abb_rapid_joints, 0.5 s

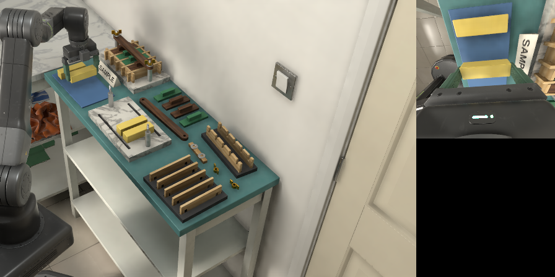R joints -34 52 55 0 74 -41, 627 301 61, 0 0 -100, 96 -27 0, 104. Torso joints 399. Base. Camera -471 -981 1234, 63 40 -66, 59 -80 7
MoveAbsJ [-33.7,51.5,54.9,0.0,73.6,-40.7], vmax, fine, tool0;
g_MoveTo 104.4;
Set_torso [398.7];
Set_base [0.0,0.0,0.0];

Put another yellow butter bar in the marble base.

MoveAbsJ [-26.8,40.5,65.1,0.0,74.6,-47.6], vmax, fine, tool0;
g_MoveTo 98.5;
Set_base [0.1,0.1,0.0];
